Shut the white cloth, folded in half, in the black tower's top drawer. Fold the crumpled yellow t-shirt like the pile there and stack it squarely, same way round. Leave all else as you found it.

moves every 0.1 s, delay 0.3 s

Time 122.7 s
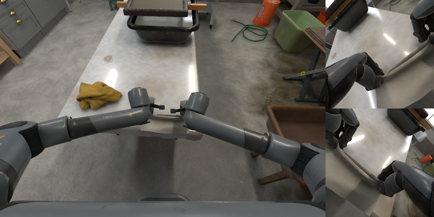C555 R528660348501598482496518598000t516546620i525559624m506561623r487555621e600597275 L485660355498599483490483402000t514462622i524450625m506448624r487452621e409590288 E500555

R500500495 L499500496
R500500496 L499500497
L500500498
R500500499
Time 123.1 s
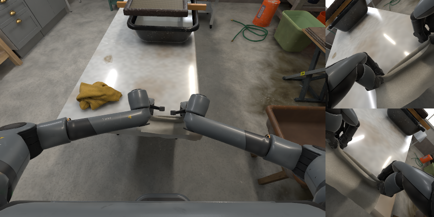C555 R528660346501598482496518598000t516546620i525559624m506561623r487555621e600597274 L485660353498599483490483402000t514462622i524450625m506448624r487452621e409591287 E500555

Re502497502
hold
hold
hold
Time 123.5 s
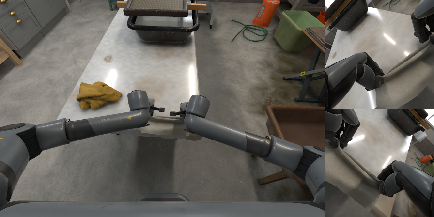C555 R528660345501598482496518598000t516546620i525559624m506561623r487555621e601597274 L484660352498599483490483402000t514462622i524450625m506448624r487452621e408591287 E500555

Rt504514493i499486495m500497499r500503500 Lt506478491i499514493m500504497r500496500
Rt502495501i500500499m500505501r499510501 Lt504497499i500496500m500491500r499486501
Rt501476503i501514500m500513501r499513500 Lt503516502i502477502m500484500r498477500
Rt501471503i502518500m500515501r498517500 Lt503522502i502477501m500479501r498475501
Rt500474503i502517501r499513500 Lt501523502i502480500m500483501r499485499
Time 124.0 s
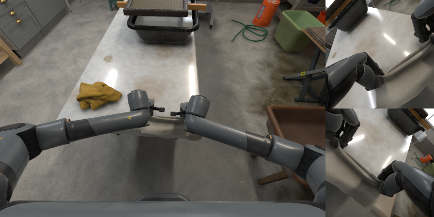C555 R528660345501598482496518598000t516546620i525559625m506561623r487556621e601597274 L485660352498599483490483402000t514462622i524450625m506447624r487451621e408591287 E500555

Rt500488501i501508500m500505500 Lt500511500i501490498m500491500r499492499
Ri500502500m500501500
hold
hold
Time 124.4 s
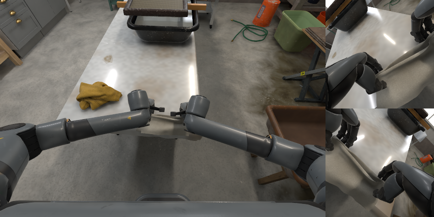C555 R528660345501598482496518598041t517518624i526576625m506576625r485574621e601597274 L485660352498599483490483402039t517482624i526427625m506425625r485426622e408591287 E500555

hold
hold
R500495500 L500495500
R500489500 L500489500
R500484500 L500484500
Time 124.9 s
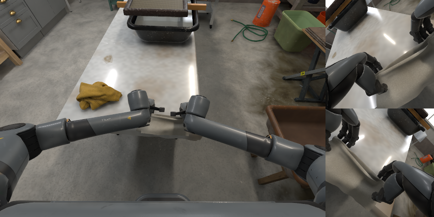C555 R528660345501598482496518598043t517517624i526576625m506576624r485576621e601597274 L485660352498599483490483402042t517483623i526424624m506424624r485424621e408591287 E500555

R500481499501500500500 L500481500
R501480499502500500500 L500479499502500500500e494491502
R501480499504500500500 L499480498504500499500
R502481496508500500500 L497482495507500499500
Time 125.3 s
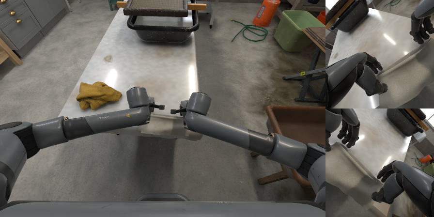C555 R528654345500599483496517598043t517517624i526576625m506576624r485576621e602595275 L484653352498599483490483402042t517483623i526424624m506424624r485424621e407589287 E500555

R504483492511500500500 L495484490510500499500
R506484488513500500500 L492484486512500499500
R508485485513500500500 L489486482513500498500
R511488483513500500500 L487488477513500498500
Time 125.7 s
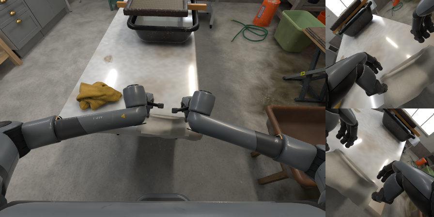C555 R529646344500600494496506600043t517517624i526576625m506576624r485576621e606594271 L483645350499600494490494401042t517483623i526424624m506424624r485424621e402587284 E500555

R512490481512500500500e517493474 L485490475512500499500
R512492480511500500500e516491475 L485493475511500499500
R511494482510500500500e514492476 L486495476509500499500
R509497486508500500500e510493480 L488497480507500499500
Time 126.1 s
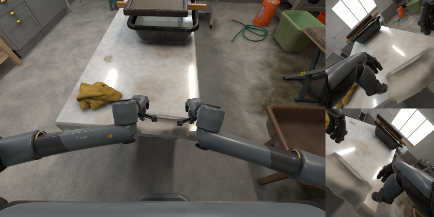C555 R533640338500599514496486599043t517517624i526576625m506576624r485576621e613592261 L478639342501599513490513401042t517483623i526424624m506424624r485424621e393586273 E500555

R507499489505500500500 L491499485505500499500
R504500494 L496501492503500500500
R501500499501500500500 L499501498
hold
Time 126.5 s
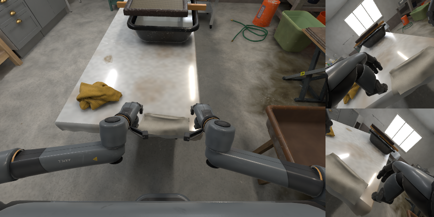C555 R537638332500597526496474597043t517517624i526576625m506576624r485576621e618589252 L473638334503597525490525404042t517483623i526424624m506424624r485424621e387584263 E500555

R500501500
R500501499t500498500i500502500m500503500r500503500 Lt500503500i500497500m500497500r500497500
R499503496502500500500t500496500i500504500m500504500r500504500 L500502497502500499500t500504500i500496500m500496500r500496500
R498507493505500500500 L501505493505500499500
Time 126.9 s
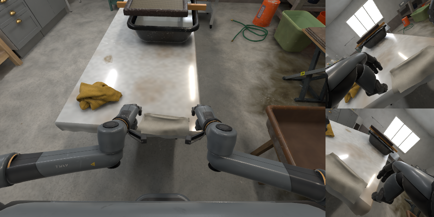C555 R538638331499596526496474596043t517517624i526576625m506576624r485576621e618588251 L473638333503597526490526404042t517483623i526424624m506424624r485424621e386584262 E500555

R497511490508500501500i500502500 L502509490508500499500
R496514487510500501500 L503512487510500499500e501509488
R495516485511500500500 L503514485512500499500
R495518484513500500500 L503515484513500499500
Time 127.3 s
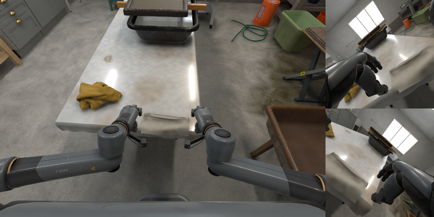C555 R537641329499594533497467594050t517514624i527580625m506580624r485579621e618591247 L473640331504595532491533406050t517486623i527420624m506420624r484420621e387586259 E500555

R495519484514500501500 L503515484513500498500
R495518485514500501500e493510489 L503515485514500498500
R495517488513500501500 L503515488514500498500
R496517491513500501500 L503516490514500499500
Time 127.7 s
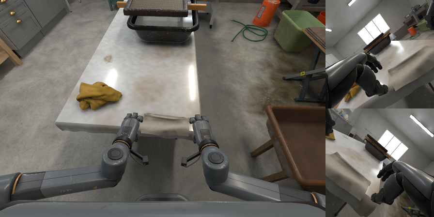C555 R535648323499586551497449586050t517513624i527580625m506580624r484580621e615595239 L474646325505587550491550414050t517487623i527420624m506420624r484420621e388592252 E500555

R497516494514500500500 L502515493514500499500
R497516496514500500500 L502514494514500498500
R498515497513500501500 L501514496513500498500
R498514499513500501500 L501514497513500499500
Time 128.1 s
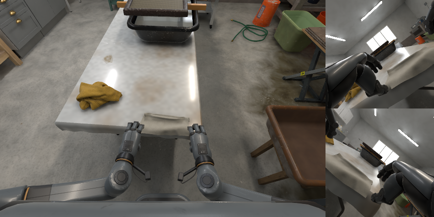C555 R533654319498574567498432574050t517513624i527580625m506580624r484580621e611600237 L476652321506574567493568427050t517487623i527420624m506420624r484420621e392598249 E500555

R498514500514500500500 L501514498514501499500
R498514499514500500500 L502513498514501498500
R499514499513500500500 L501513498513500498500
R499514500513500500500 L501513498513499499500
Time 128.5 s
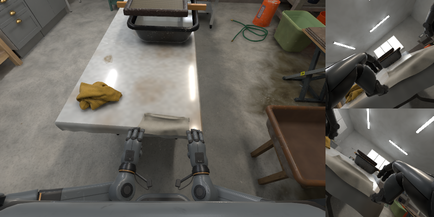C555 R532660318497558582498418558050t517513624i527580625m506580624r484580621e604606239 L476657320508558581494582443050t517487623i527420624m506420624r484420621e398603249 E500555

R499513500513500500500 L501513499514500499500
R499513500514500501500 L501513499514500498500
R499512501514500501500 L501512499513500498500
R499512501513500500500 L501512499513500499500
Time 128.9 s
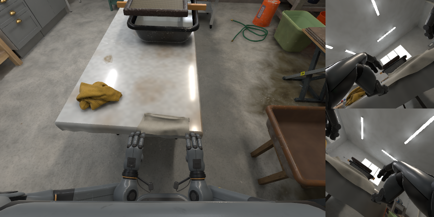C555 R531665318497539592499408539050t517513624i527580625m506580624r484580621e596612242 L477662319510539592496592461050t517487623i527420624m506420624r484420621e406610250 E500555

R499510502511500500500 L500511500512500499500
R500508502510501500500 L500509500510500499500
R500506501508501500500 L500507500508500499500
R500505500506500500500 L500505500506499499500
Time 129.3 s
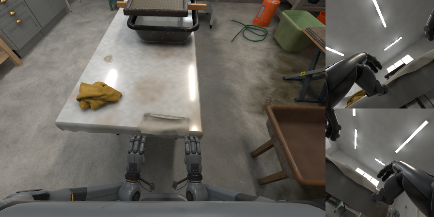C555 R530669319496520598500402520050t517513624i527580625m506580624r484580621e585617246 L477667319511520597498598480050t517487623i527420624m506420624r484420621e417616252 E500555

R500503500
hold
hold
hold
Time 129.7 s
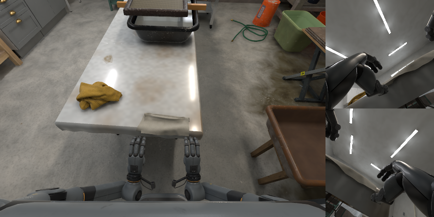C555 R530671319496510599500401510050t517513624i527580625m506580624r484580621e577619248 L477669319510510599499599490050t517487623i527420624m506420624r484420621e424618253 E500555

hold
R500500502
R500499504
R500499505
R500499506
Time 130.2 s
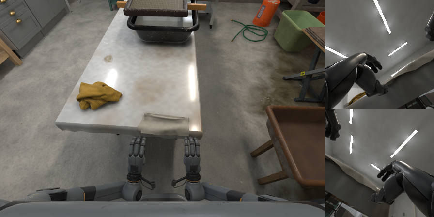C555 R530671320496511599500401511050t517513624i527580625m506580624r484580621e578619249 L477669319510511599499599489050t517487623i527420624m506420624r484420621e424618253 E500555

R499499506
R499499506
R500500505
R500500505
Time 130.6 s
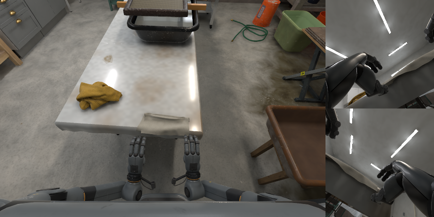C555 R530671322496511599500401511050t517513624i527580625m506580624r484580621e577619250 L477669319510511599499599489050t517487623i527420624m506420624r484420621e424618253 E500555

R500500506
R500499506
R500499506
R500499506
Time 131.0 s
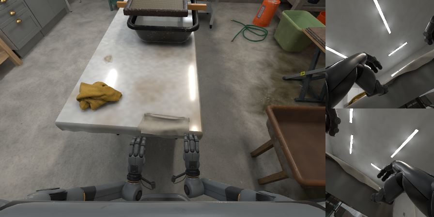C555 R530671325496511599500401511050t517513624i527580625m506580624r484580621e576619251 L477669319510511599499599489050t517487623i527420624m506420624r484420621e424618253 E500555

R500499505
R500500505
R500500505
R500499506
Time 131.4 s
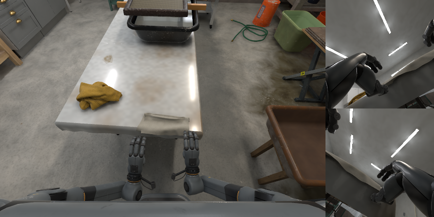C555 R530670327496511599500401511050t517513624i527580625m506580624r484580621e576619252 L477669319510511599499599489050t517487623i527420624m506420624r484420621e424618253 E500555

R500499505
R500500500
Rt500501500
hold
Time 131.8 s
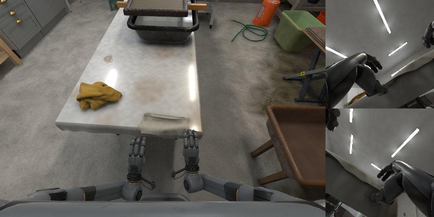C555 R530670329496511599500401511051t517513624i527580625m506580624r484580621e576619254 L477669319510511599499599489050t517487623i527420624m506420624r484420621e424618253 E500555

hold
hold
hold
R501499500t500503500i500498500m500498500r500498500
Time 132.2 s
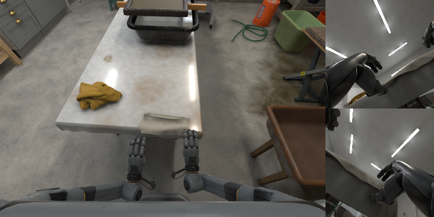C555 R530670329496511599500401511050t517513624i527580625m506580624r484580621e576619253 L477669319510511599499599489050t517487623i527420624m506420624r484420621e424618253 E500555

R501498500t500505500i500495500m500495500r500495500
R500498500r500495500
R500497500t500505500i500495500m500495500r500495500
R500496501t500505500i500495500m500495500r501494500
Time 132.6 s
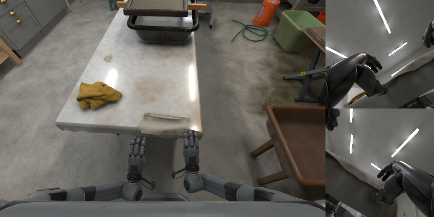C555 R530670328496511599500401511047t517514624i526578625m506578624r485578621e576619253 L477669319510511599499599489050t517487623i527420624m506420624r484420621e424618253 E500555

R500495501i500495500m500495500r501494500
R500495501t500505500i500495500m500495500r501494500
R500495501t500505500i500495500m500495500r501494500
R500495501t500506500i500495500m500495500r501494500
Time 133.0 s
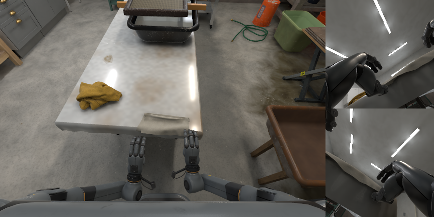C555 R530668328496511599500401511038t516517624i526572625m506572624r485571621e578619253 L477669319510511599499599489050t517487623i527420624m506420624r484420621e424618253 E500555

R500496502t500506500i500495500m500495500r501494500
R501497502t501507499i500495500m500495500r501494499
R501497502t501508499i500495500m500495500r501494499
Rt500507500i500495500m500495500r501494500
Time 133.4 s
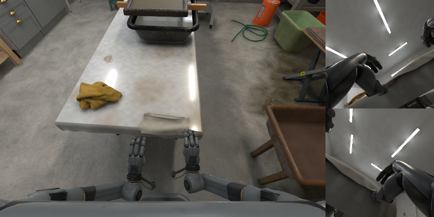C555 R530667328496511599500401511029t516521624i525566625m506566625r486564621e580618252 L477669319510511599499599489050t517487623i527420624m506420624r484420621e424618253 E500555

Rt500505500i500495500m500495500
Rt500505500i500495500m500495500r500495500
Rt500506500i499495500m500495500r501494500
Rt500506500i499495500m500495500r501494500
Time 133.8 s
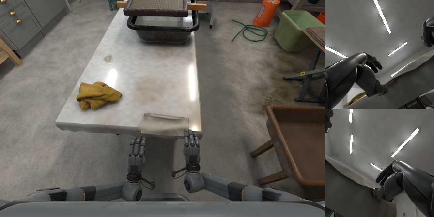C555 R530666328496511599500401511016t517528624i525560625m506560625r487557621e581618252 L477669319510511599499599489050t517487623i527420624m506420624r484420621e424618253 E500555

Rt500506500i499494500m500495500r500495500
Rt500507500i499494500m500495500r500496500
Rt500507500i499494499m500495500
Rt500507500i500495499m500495500
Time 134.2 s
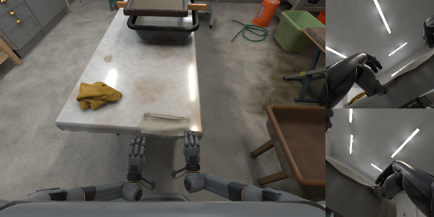C555 R530666328496511599500401511004t517533624i524554625m506554625r487550621e581618252 L477669319510511599499599489050t517487623i527420624m506420624r484420621e424618253 E500555

Rt500508500
Rt500509499
Rt501511497i499493498m500497499
Rt503524490i499486494m500493496
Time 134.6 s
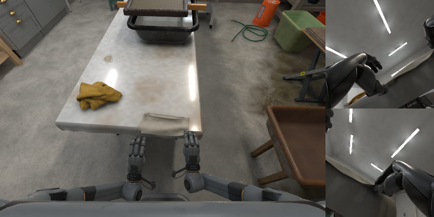C555 R530666328496511599500401511000t517537625i524552625m506549625r487548621e581618252 L477669319510511599499599489050t517487623i527420624m506420624r484420621e424618253 E500555

Rt505535483i498479490m500490494
Rt505538481i498477489m500489493
Rm500490494
hold
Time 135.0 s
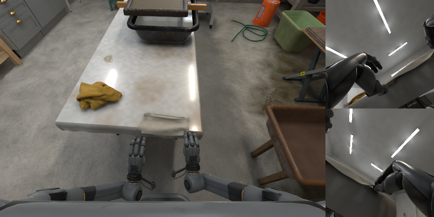C555 R530666328496511599500401511000t516539625i524551625m506548625r487548621e581618252 L477669319510511599499599489050t517487623i527420624m506420624r484420621e424618253 E500555

hold
hold
hold
hold
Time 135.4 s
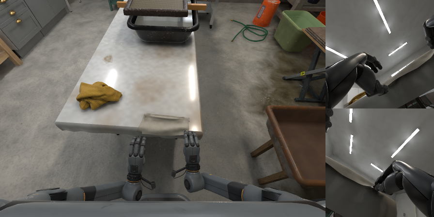C555 R530666329496511599500401511000t516540624i524551625m506548625r487548621e581618252 L477669319510511599499599489050t517487623i527420624m506420624r484420621e424618253 E500555

hold
hold
hold
hold
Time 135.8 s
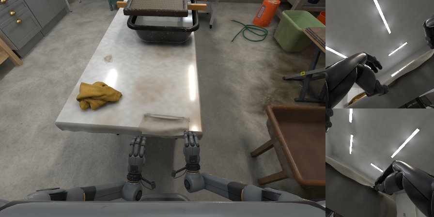C555 R530666329496511599500401511000t516540624i524551625m506548625r487548621e581618252 L477669319510511599499599489050t517487623i527420624m506420624r484420621e424618253 E500555

hold
hold
hold
hold
